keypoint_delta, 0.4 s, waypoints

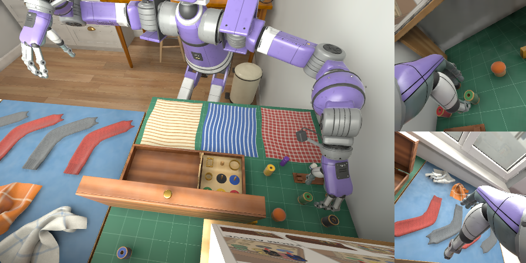R -443 341 515, 0 100 0, -36 0 -93, 96, tips 15 -12 123, 21 106 124, 4 106 125, -13 107 122. L 341 537 170, 0 100 0, -15 0 99, 48, tips 15 -16 124, 23 -78 126, 6 -78 126, -10 -40 66. Base. Camera 1379, 0 81 59, 100 0 0

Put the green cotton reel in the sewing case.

R500500500 L502509499501501496500500505t500499500i500500500m500500500r500499500
